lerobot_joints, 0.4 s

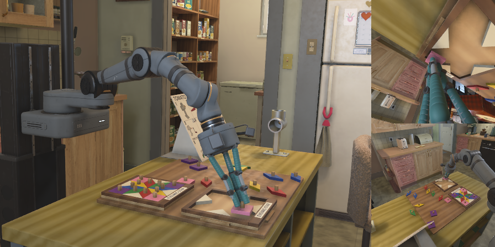R joints -5 25 65 53 -5 40 71, 819 -183 886, 45 -11 -89, -86 22 -46, 13. Torso joints 760. Base. Camera 1115 -1156 1256, -42 89 -17, 90 43 3
{"j1.pos": -5.2, "j2.pos": 24.6, "j3.pos": 64.9, "j4.pos": 53.2, "j5.pos": -5.2, "j6.pos": 40.1, "j7.pos": 70.8, "grip.pos": 10, "t1.pos": 759.6, "forward.pos": 0.0, "left.pos": 0.0, "turn_left.pos": 0.0}

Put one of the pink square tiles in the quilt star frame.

{"j1.pos": -5.0, "j2.pos": 24.5, "j3.pos": 66.4, "j4.pos": 52.4, "j5.pos": -4.9, "j6.pos": 39.1, "j7.pos": 71.2, "grip.pos": 0, "t1.pos": 759.6, "forward.pos": 0.0, "left.pos": 0.1, "turn_left.pos": 0.0}
